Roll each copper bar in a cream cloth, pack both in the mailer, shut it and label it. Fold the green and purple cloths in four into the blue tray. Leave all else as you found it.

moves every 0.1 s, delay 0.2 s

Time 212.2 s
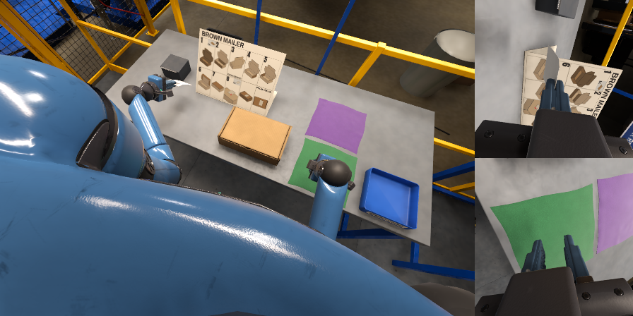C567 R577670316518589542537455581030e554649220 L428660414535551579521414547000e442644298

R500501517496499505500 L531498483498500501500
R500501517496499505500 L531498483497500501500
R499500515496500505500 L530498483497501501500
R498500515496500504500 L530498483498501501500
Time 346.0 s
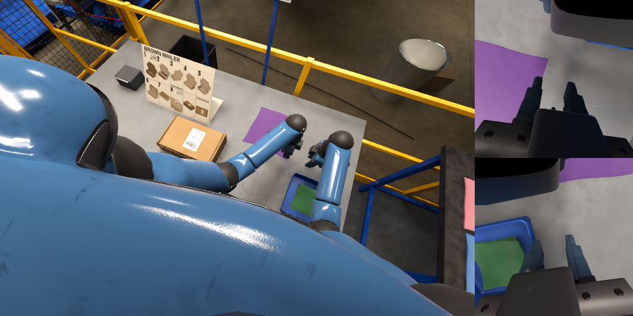C567 R583696331491599508542496591034e563645251 L559696342512599498458504409033e489640294

B525515500
B522513500
B519511500
B515509500
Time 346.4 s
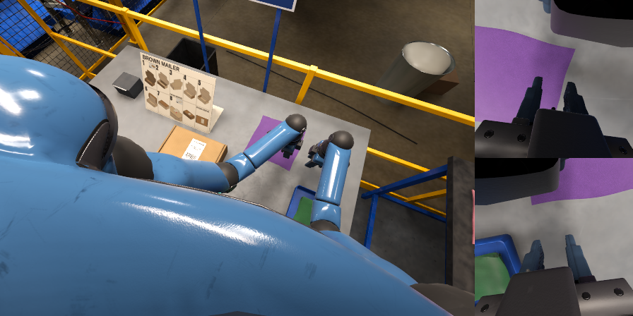C567 R583696331491599508542496591034e563645250 L559696342512599498458503409033e489639294

B510506500
B506503500
hold
hold
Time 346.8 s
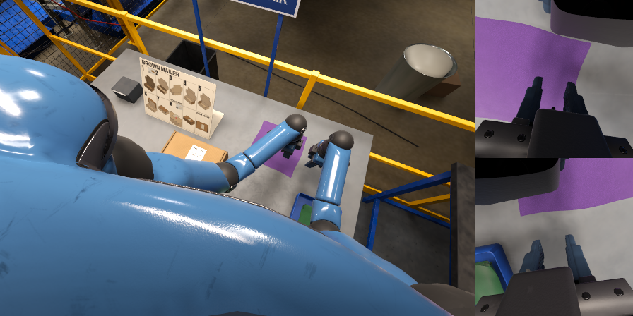C567 R583696331491599508542496591034e563645250 L559696342512599498458503409033e489639294

hold
hold
R500500501
hold
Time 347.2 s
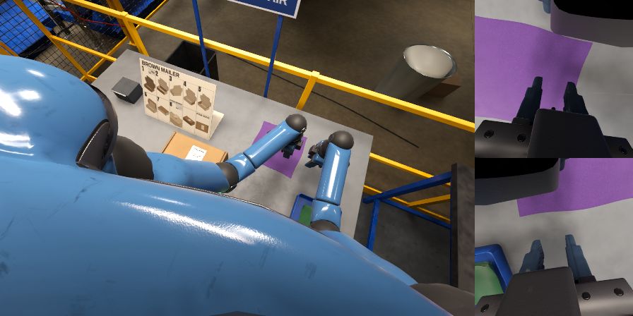C567 R583696331491599509542496591034e563645251 L559696342512599498458504409033e489640295

hold
hold
R500499500 L499499500
R499500504 L495500506
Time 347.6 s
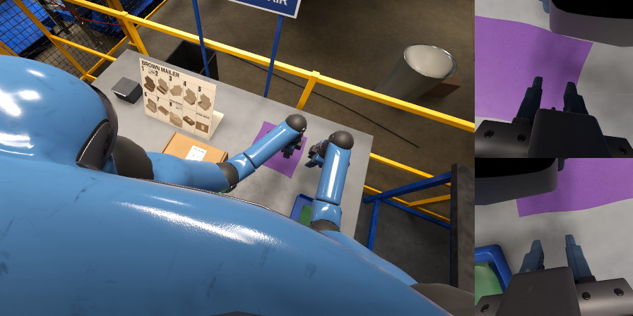C567 R583696331491599508542496591034e563645250 L559696342512599498458504409033e489640294

R497501509499500499500 L489501513500500501500
R495502515498500498500 L481502522500500502500
R494504520498500498500 L476504528500500503500
R493506521498500498500 L474506529500500503500
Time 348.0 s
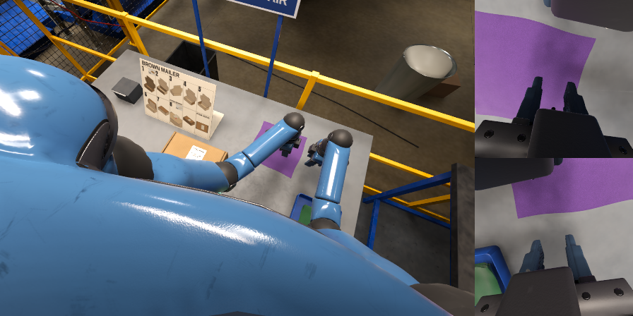C567 R582696334491599508542496591034e563644253 L557696345512599498458503409033e488639296

R494507519498500498500 L475508528500499503500
R495509517498500498500 L476509526501499503500
R495510516498499498500 L477510524501500504500
R495512515498500498500 L478513523501500504500
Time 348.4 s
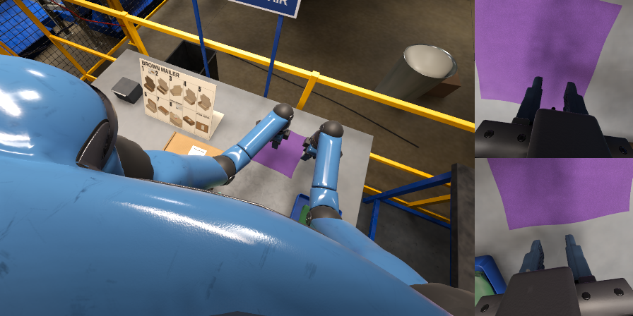C567 R580699342494600504542498591034e564641262 L546699357508600498458501409033e486638301

R495515514498500498500 L479515522501500503500
R495518512499500498500 L482517519501500502500
R496518510500500498500 L485518515501500502500
R498514506500500498500 L489515510
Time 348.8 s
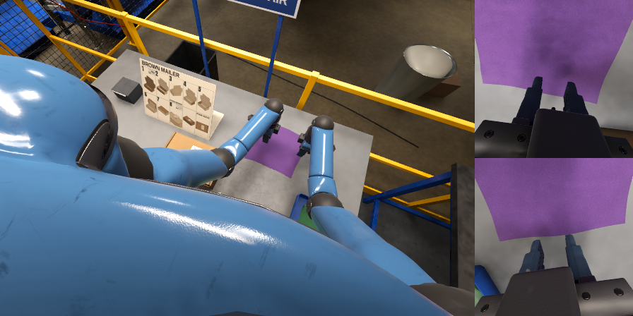C567 R577705349497600501541500591034e563636271 L536705368502600499458500409033e485636306

R499510503 L493510506501500501500
L497505503
R500501500500500500500
R500500500
